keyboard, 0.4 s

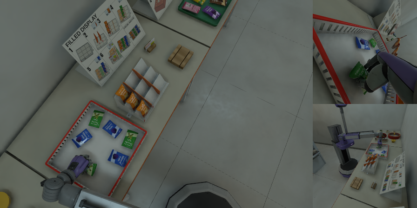R -321 1064 79, 22 97 -8, 15 4 99, 23, tips 18 28 123, 21 65 123, 4 66 123, -9 31 78, -18 32 71. Base. Camera 1097, 1 94 34, 100 -1 0

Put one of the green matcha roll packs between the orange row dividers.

> d4 r58 w59 i9 j17 x3
